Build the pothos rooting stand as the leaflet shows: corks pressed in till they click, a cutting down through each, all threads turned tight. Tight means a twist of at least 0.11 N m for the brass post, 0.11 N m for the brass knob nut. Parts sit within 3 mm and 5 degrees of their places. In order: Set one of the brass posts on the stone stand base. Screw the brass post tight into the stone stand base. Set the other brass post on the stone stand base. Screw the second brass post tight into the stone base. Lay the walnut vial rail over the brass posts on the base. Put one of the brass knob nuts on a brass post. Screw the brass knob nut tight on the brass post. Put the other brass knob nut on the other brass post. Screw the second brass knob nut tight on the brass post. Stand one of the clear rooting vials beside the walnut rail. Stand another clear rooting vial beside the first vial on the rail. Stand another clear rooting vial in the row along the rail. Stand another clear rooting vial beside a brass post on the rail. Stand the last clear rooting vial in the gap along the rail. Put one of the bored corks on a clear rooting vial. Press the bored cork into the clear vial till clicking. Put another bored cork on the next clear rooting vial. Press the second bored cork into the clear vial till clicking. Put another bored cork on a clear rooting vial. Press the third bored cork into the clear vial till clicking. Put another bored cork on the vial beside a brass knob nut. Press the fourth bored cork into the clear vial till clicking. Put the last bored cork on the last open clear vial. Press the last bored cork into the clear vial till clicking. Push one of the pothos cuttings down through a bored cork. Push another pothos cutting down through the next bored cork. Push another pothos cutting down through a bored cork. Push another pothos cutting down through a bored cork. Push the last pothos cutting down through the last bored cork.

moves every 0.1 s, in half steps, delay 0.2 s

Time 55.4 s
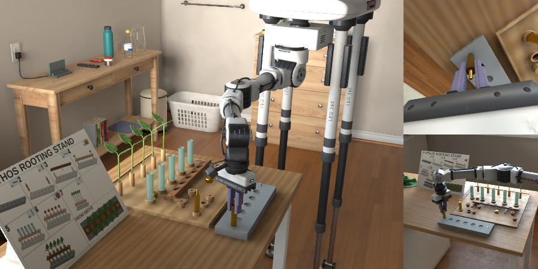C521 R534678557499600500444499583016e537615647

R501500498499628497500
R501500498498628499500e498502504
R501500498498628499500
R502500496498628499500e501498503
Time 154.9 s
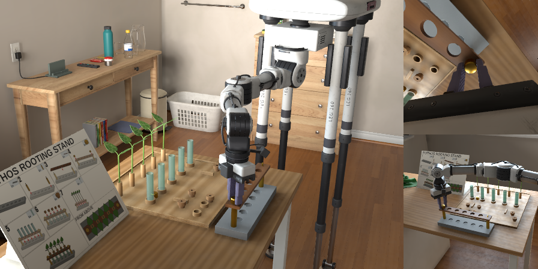C521 R534669557500600501538501408024e537612647

R499500497498576499500
R499500497497540501500
hold
hold
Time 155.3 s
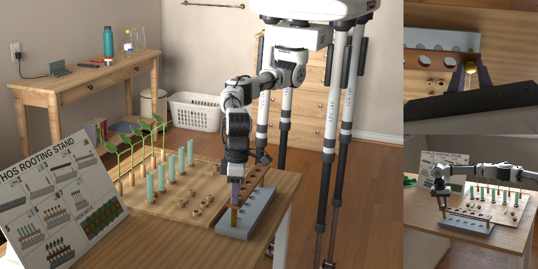C521 R534669557500600501487501401024e537613647

hold
R499500497498504499510
R499500497498502499508
hold
hold
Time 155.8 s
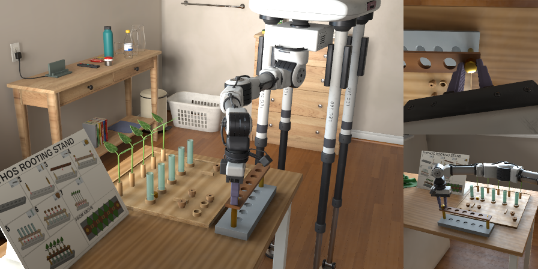C521 R533669557500600501486500401031e537613647

hold
R500500500500502500500
Re499492502
hold
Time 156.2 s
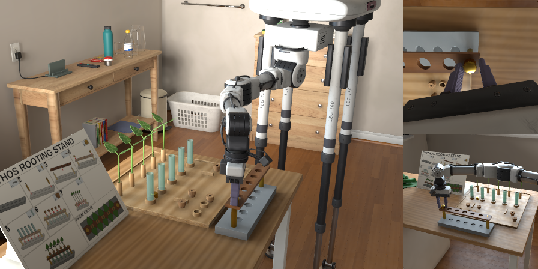C521 R533669556500600500486500401032e537613647

hold
hold
hold
R500486500500500500540
R496472503500498500540
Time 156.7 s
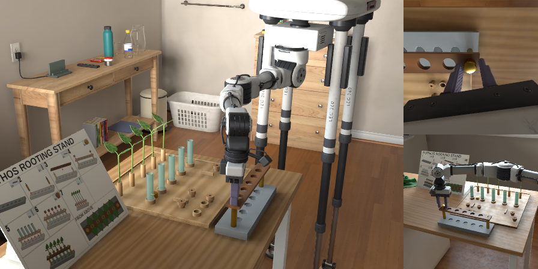C521 R533669556500600500485500401032e537612647

R477468508500486500540
R456478517500470500540
R438490521500440500540
R435500524500412500540
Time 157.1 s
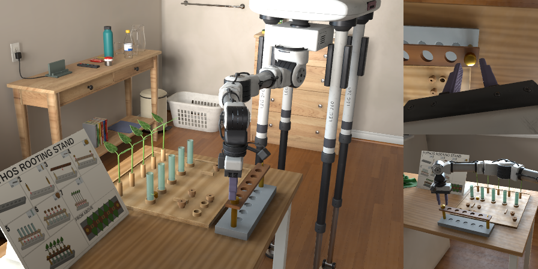C521 R529664558500600500495500400049e535609649

R435508524502396501532
R438510523501392503500
R438510521499392502500
R441512521500392500500
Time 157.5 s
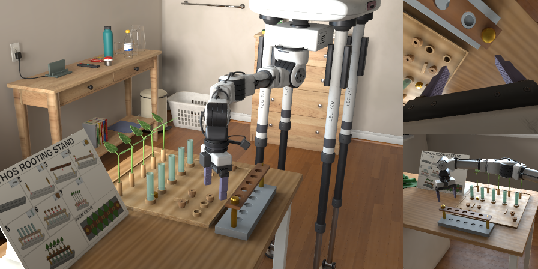C521 R516665563500600500558500419095e531611652

R440512522502392501500
R442512523501392503500
R441512525499392502500
R440512527500392500500e486490513
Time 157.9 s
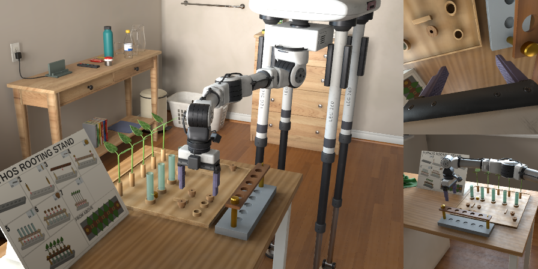C521 R504667567500600500598500481095e528612655

R444514529502392501500e485488515
R446512532501392503500
R451514537500392500500
R451512540500392500500
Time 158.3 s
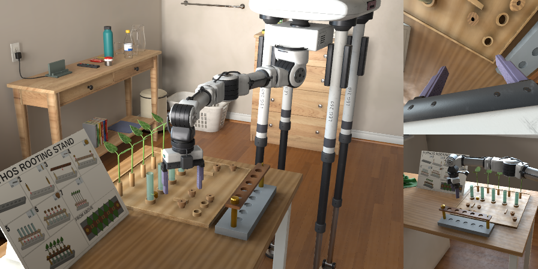C521 R491670574500600501579500561095e525611658

R457512545499392502500e462504545
R463512551499392502500e456502551
R472512555500392500500e457502563
R481514560502392501500
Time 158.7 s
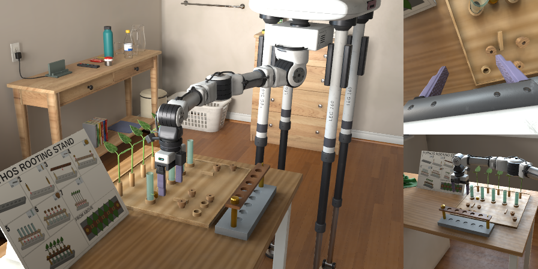C521 R484672582500600500524500597095e518612666

R492510561502392501500
R497512564500392500500
R500518568500400500500e463504580
R499524570500412500500
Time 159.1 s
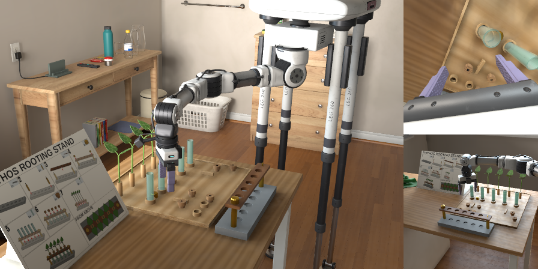C521 R482675595500600500450500587095e510615681

R498528554502440501500
R500528534501470498500
R501520514501490498500
R500508504500498500500
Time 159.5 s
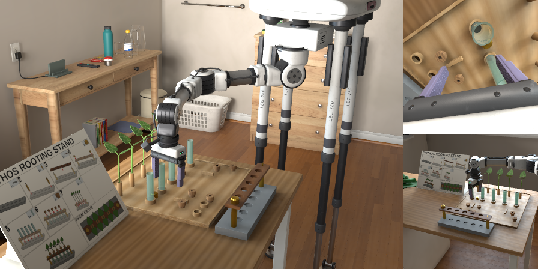C521 R482680606500600500418500557095e505617693

hold
hold
hold
R490508493
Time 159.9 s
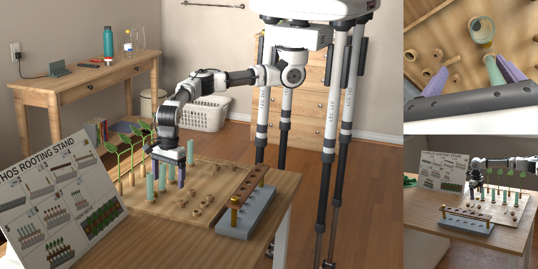C521 R482681606500600500417500556095e505617694

R481516485
R476524482
R477522483
R485512490
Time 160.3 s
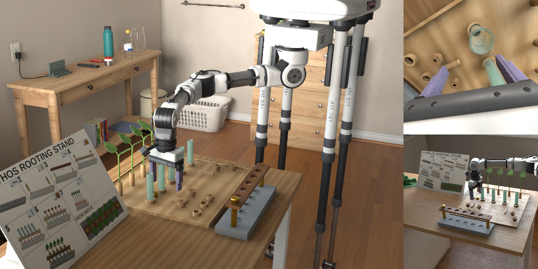C521 R478684604500600500417500556095e507619690

R496504495500500500500
hold
hold
R500512500
R497526501
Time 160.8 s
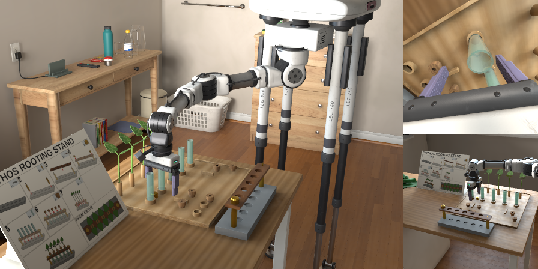C521 R477686603500600500417500556095e508620688

R497534501
R498532499
R500520500
R502510501
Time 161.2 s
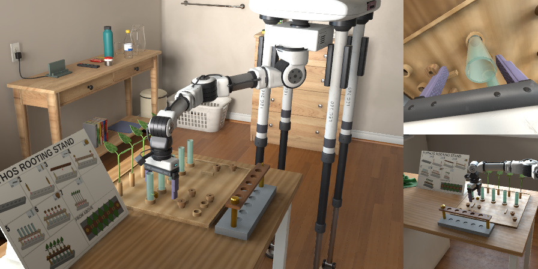C521 R476691603500600500417500556095e508623687

R500502500
hold
R500500500500500500460
R500500500500500500460
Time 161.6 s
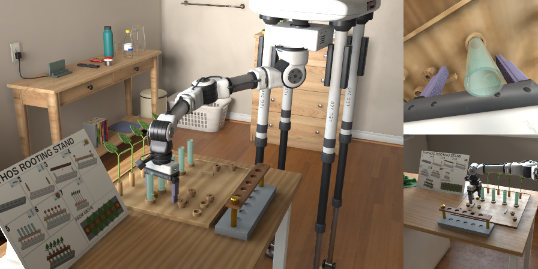C521 R476693603500600500417500556095e508624687

R500500500500500500460
hold
R500500500500500500460
R500500500500500500460
R500500500500500500460
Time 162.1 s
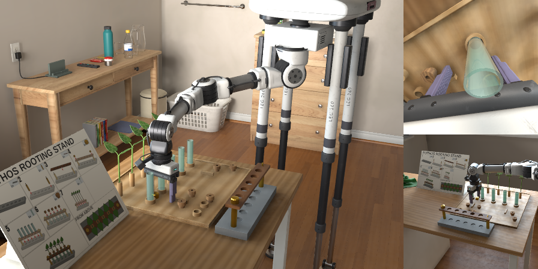C521 R476693603500600500417500556065e508624687

R500500500500500500460
R500500500500500500465
hold
hold
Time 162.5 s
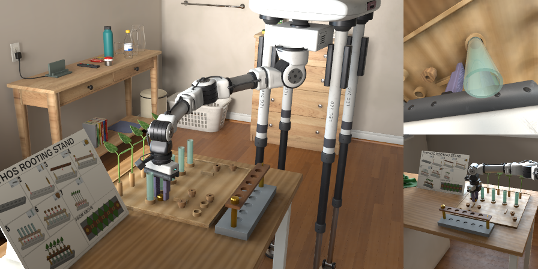C521 R476693603500600500417500556024e508624687

hold
R500484500
R504466502e494476506
R516450504500498500500
R536446508500494500500
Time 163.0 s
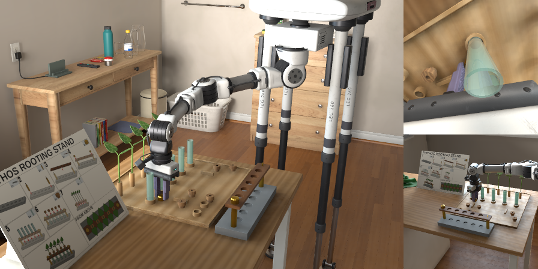C521 R476691603500600500417500556024e508622688

R568446516500482500500
R599448524500470500500
R618450530501460498500e485472549
R626452532501456498500
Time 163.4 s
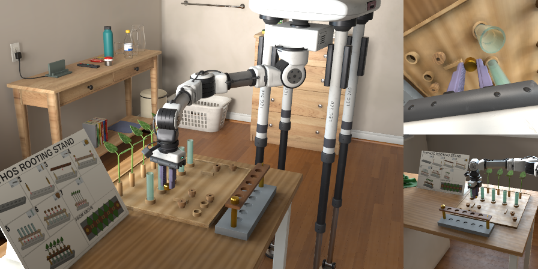C521 R486680605499600500413499549024e505617696

R629454531501454498500
R629458531501452498500
R629458531501452498500e497480510
R629460531501454498500
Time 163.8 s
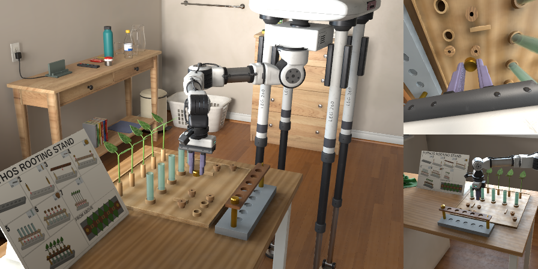C521 R514670612499600499401499516024e503612703

R631460532503454499500
R631464532503454499500e505482478
R627470530501458498500e508478473
R615478528501466498500
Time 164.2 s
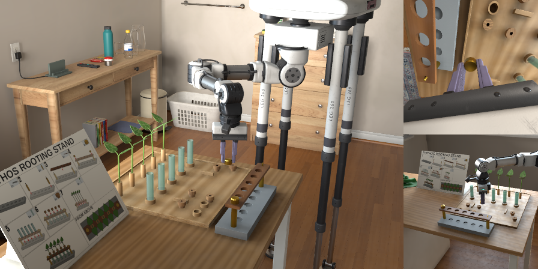C521 R537662618499600500401499488024e503608702

R586490522501478498500
R555500512
R527506505
R509504500
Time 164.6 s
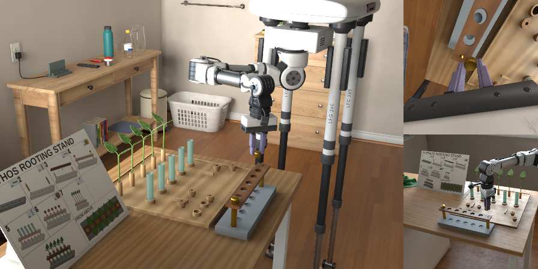C521 R558659623500600500405500468024e505606697

hold
hold
R502512501
R502522501
